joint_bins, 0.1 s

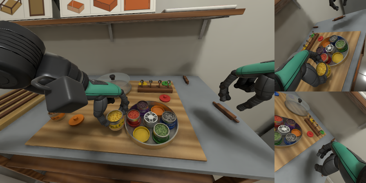R joints 109 82 -58 130 -89 81 -150, 473 -238 145, 1 0 -100, 94 34 1, 25, tips 15 27 124, 24 66 126, 6 67 125, -10 40 66, -21 39 60. L joints 121 66 -74 139 88 -76 43, 426 104 110, -1 0 -100, -83 56 1, 43, tips 14 -17 124, 24 -75 125, 6 -75 125, -10 -42 56, -22 -42 51. Torso joints 93. Base. Camera 250 10 329, 81 10 -58, 10 -99 -4

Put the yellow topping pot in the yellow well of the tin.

128 128 128 128 128 128 128 67 128 128 128 128 128 128 128 128 128 128 128 128 128 128 128 129 110 125 123 121 124 143 75 128 128 128 128 128 128 128 128 128 128 128 128 128 128 128 128 128 128 128
